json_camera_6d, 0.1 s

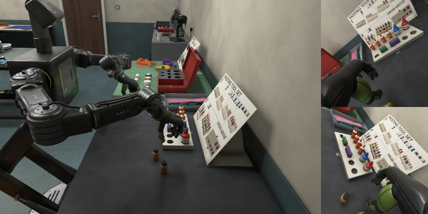R 33 115 881, -2 89 46, 78 -28 56, 44, tips 15 18 124, 24 76 125, 7 76 125, -10 40 66, -22 39 60. L -153 -40 1187, -1 90 44, -99 5 -12, 34, tips 15 -22 124, 24 -71 125, 7 -71 125, -10 -40 66, -21 -39 59. Base. Camera 620, 2 -90 -44
{"right": {"position": [0.033, 0.115, 0.881], "rotation": [-0.623, -0.372, 0.688, 0.782, -0.277, 0.559], "gripper": 0.044, "thumb": [0.015, 0.018, 0.124], "index": [0.024, 0.076, 0.125], "middle": [0.007, 0.076, 0.125], "ring": [-0.010, 0.040, 0.066], "little": [-0.022, 0.039, 0.060]}, "left": {"position": [-0.153, -0.040, 1.187], "rotation": [0.125, 0.440, -0.889, -0.992, 0.046, -0.117], "gripper": 0.034, "thumb": [0.015, -0.022, 0.124], "index": [0.024, -0.071, 0.125], "middle": [0.007, -0.071, 0.125], "ring": [-0.010, -0.040, 0.066], "little": [-0.021, -0.039, 0.059]}, "base": [0.000, 0.000, 0.000]}

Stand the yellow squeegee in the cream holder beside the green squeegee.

{"right": {"position": [0.034, 0.116, 0.881], "rotation": [-0.623, -0.374, 0.687, 0.782, -0.277, 0.559], "gripper": 0.044, "thumb": [0.015, 0.018, 0.124], "index": [0.024, 0.077, 0.125], "middle": [0.007, 0.076, 0.125], "ring": [-0.010, 0.040, 0.066], "little": [-0.021, 0.039, 0.059]}, "left": {"position": [-0.152, -0.039, 1.186], "rotation": [0.125, 0.440, -0.889, -0.992, 0.045, -0.117], "gripper": 0.034, "thumb": [0.015, -0.021, 0.124], "index": [0.024, -0.071, 0.125], "middle": [0.007, -0.071, 0.125], "ring": [-0.010, -0.040, 0.066], "little": [-0.020, -0.039, 0.059]}, "base": [-0.035, 0.018, 0.000]}
